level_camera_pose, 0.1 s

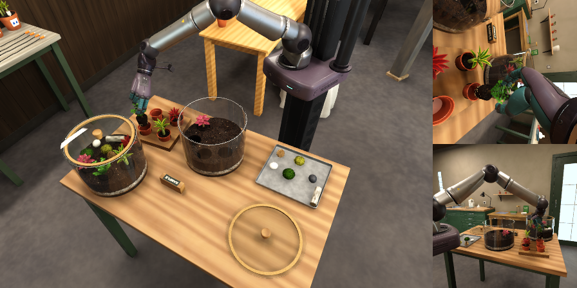R -353 762 881, -49 87 -9, 19 0 -98, 46, tips 15 15 124, 23 74 125, 6 79 125, -10 42 57, -22 42 52. Base. Camera 930, -3 75 66, 100 4 0
R412690470451587491519500402046t500500500i500500500m500500500r500500500l500500500 B500500500

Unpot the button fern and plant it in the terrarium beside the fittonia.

R412688470451587490520500402032t499509499i500499500m500493499l501499501
